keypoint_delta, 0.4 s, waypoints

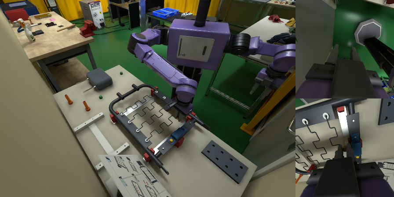R 151 596 426, 0 100 1, 64 1 -77, 15. L 545 499 495, 0 100 0, -67 0 74, 40. Base. Camera 750, -1 73 69, 100 2 0

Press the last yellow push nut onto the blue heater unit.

R531527473511501486493500509 L500500500 B500500500
